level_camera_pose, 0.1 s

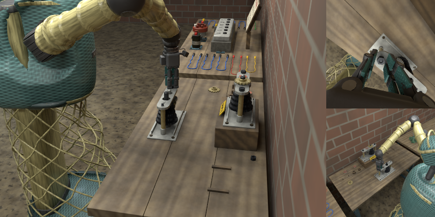R 23 621 1507, 0 100 0, 22 0 -98, 28. Base. Camera 784, -1 44 90, 100 3 0
R506655627500600500522500402028 B500500500

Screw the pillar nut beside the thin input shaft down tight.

R506655627500600500558501419028
